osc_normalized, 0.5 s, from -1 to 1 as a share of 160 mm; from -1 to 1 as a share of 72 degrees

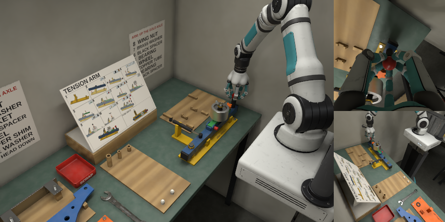R 443 -363 136, 0 0 -100, -89 46 0, 29, tips 0 -23 146, 22 -7 146, 13 18 146, -13 18 146, -21 -7 146. Base. Camera -17 802 953, 49 -62 -61, -78 -63 2

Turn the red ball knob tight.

[0.000, 0.000, 0.000, 0.000, 0.000, 0.000, 0.57, 0.000, -0.073, 0.022, 0.093, -0.027, 0.038, 0.057, 0.072, 0.036, -0.063, 0.076, 0.040, -0.089, -0.024, 0.035, 0.000, 0.000, 0.000]
